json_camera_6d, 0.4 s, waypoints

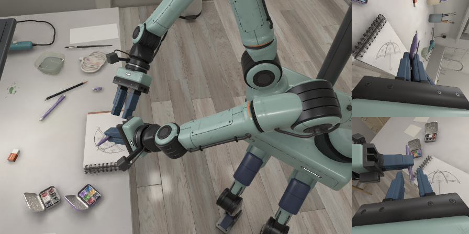R -152 -11 868, -32 95 0, -81 -27 51, 31. L -176 49 855, -75 -3 66, -32 -86 -40, 9. Camera 846, 0 -62 -78
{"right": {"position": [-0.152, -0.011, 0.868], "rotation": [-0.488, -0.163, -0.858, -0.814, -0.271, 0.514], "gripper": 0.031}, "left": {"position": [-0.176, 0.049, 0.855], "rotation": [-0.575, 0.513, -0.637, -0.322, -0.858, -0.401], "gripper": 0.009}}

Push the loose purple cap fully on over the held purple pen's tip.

{"right": {"position": [-0.178, -0.071, 0.919], "rotation": [-0.575, -0.176, -0.799, -0.685, -0.432, 0.587], "gripper": 0.035}, "left": {"position": [-0.175, 0.049, 0.855], "rotation": [-0.574, 0.513, -0.638, -0.321, -0.858, -0.401], "gripper": 0.000}}
